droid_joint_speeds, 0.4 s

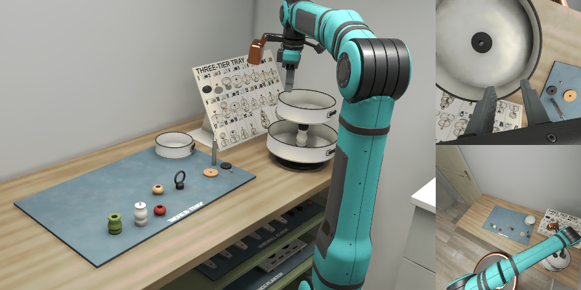R joints -7 -4 99 -1 86 -69, 611 65 1014, 0 -1 -100, -97 24 0, 32. Camera -835 310 1497, 90 -2 -43, 0 -100 4

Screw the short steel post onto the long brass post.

[-0.39, -0.01, 0.17, 0.02, -0.17, -0.24, 0.75]
